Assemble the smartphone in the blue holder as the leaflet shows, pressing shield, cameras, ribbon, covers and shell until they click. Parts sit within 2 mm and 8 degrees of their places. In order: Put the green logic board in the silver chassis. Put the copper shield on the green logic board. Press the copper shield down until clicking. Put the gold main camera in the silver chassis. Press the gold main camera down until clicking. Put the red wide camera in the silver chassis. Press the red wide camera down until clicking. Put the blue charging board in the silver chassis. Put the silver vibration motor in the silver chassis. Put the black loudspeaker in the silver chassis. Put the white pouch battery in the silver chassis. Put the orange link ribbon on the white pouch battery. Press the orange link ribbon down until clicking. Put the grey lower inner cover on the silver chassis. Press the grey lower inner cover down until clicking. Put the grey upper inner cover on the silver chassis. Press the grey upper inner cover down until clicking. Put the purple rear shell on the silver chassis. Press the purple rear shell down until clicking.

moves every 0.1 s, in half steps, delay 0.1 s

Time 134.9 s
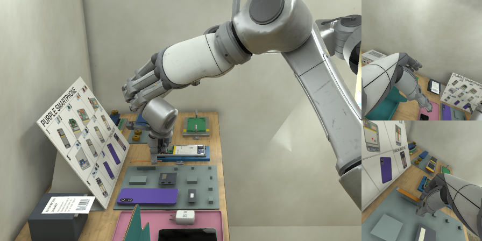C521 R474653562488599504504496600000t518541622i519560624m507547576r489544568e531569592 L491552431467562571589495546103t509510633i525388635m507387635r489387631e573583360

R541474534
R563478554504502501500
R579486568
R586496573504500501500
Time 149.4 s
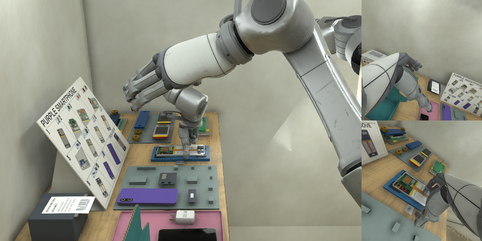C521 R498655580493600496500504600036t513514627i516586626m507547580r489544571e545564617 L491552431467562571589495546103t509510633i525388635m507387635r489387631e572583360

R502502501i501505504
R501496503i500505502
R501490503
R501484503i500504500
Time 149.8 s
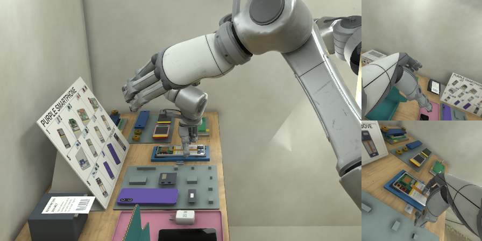C521 R498654579494600495500505600037t513514627i516587631m507547580r489544571e545563618 L491552431467562571589495546103t509510633i525388635m507387635r489387631e572583360

R504482501i500500498
R504484500i500497497
R502490501i500497498
Ri500498499
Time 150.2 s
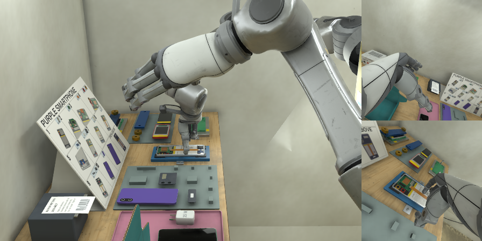C521 R498651580494600493500507600038t513514627i516589629m507547580r489544571e547561619 L491552432467562571589495546103t509510633i525388635m507387635r489387631e573583360

hold
hold
hold
R503492497500494504500t501501498i500498498
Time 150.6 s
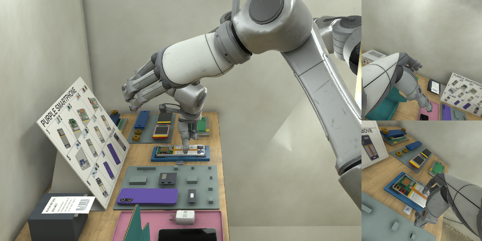C521 R498651580494600492500508600037t513514627i516588628m507547580r489544571e547561619 L491552432467562571589495546103t509510633i525388635m507387635r489387631e573583360

R503486491502488507500t501505495i500495495
R507482477503478510500t501508496i500492496
R508482462504470512500t502509498i501491498
R507482452505466515500t501507500i501490500
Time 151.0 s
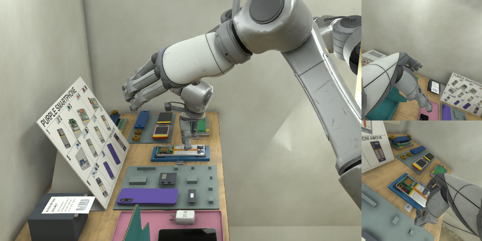C521 R498648576490599493488506599027t515520623i517581624m507547580r489544571e547559619 L491552432467562571589495546103t509510633i525388635m507387635r489387631e573583360

R507486447507464515500t501505500i501495500
R508490445507464515500t501504500i501495500
R508492443504464517500t501504500i500497500
R510496444504464517500t500501500i500499500
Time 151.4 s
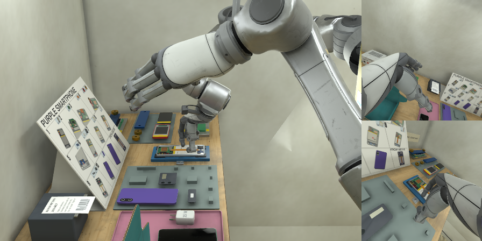C521 R499645564479598494459497591015t516528623i518572624m507547580r489544571e543557615 L491552431467562571589495546103t509510633i525388635m507387635r489387631e573583360

R510496446505464515500t500502499i500497499m500500499r500500499
R508496445505464515500t500502500i500499500m499500500r500499500
R508498445506464513500t500503499i500498499m500500499r500500499
R508500445505464508500m500500498r500500498
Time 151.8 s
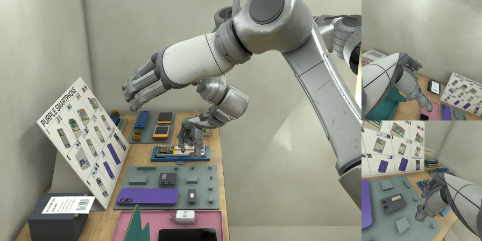C521 R500645553472596492440490579013t516530622i518570624m507547580r489543571e541557611 L491552431467562571589495546103t509510633i525388635m507387635r489387631e573583360

R508500445505466504500t500501500i500501500m500500501r500500501
R508500445506466502500i500501501r500500501
R505502446505464498500
R503502446507464494500
